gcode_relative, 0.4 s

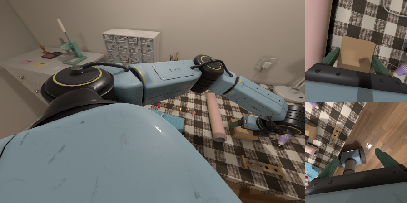R 445 -198 233, 0 0 -100, 0 -100 0, 110. L 572 74 43, 30 26 -92, 71 -71 3, 92. Camera 59 70 498, 33 60 -73, 88 -48 0

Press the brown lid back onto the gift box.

T2 G91 G1 X0.1 Y-0.2 Z-5.9 A2.3 B-0.3 C0.0 S89.0
